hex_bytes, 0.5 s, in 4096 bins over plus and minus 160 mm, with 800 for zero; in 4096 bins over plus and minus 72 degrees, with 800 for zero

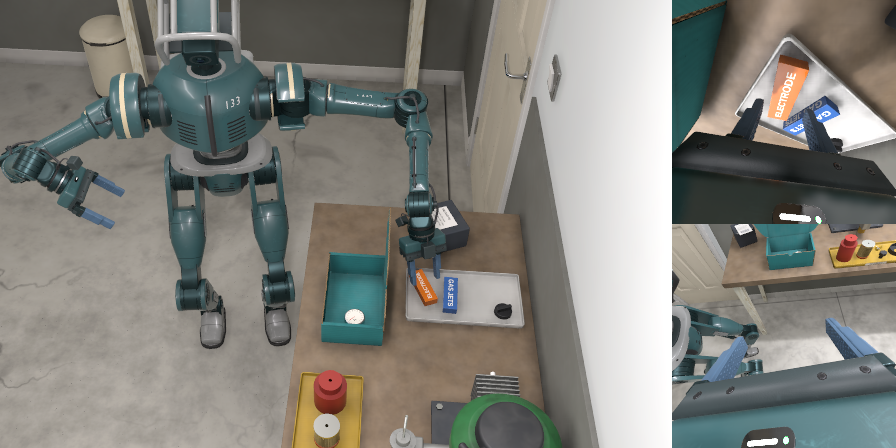R -522 1264 1252, 80 60 -5, 2 -10 -99, 110. L 242 1492 1229, 13 93 -33, 94 -1 34, 56. Base. Camera 1547, 1 73 69, 100 -1 0

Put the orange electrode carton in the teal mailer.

8008008008008008000007F17E199B80C80081E7E5800800800
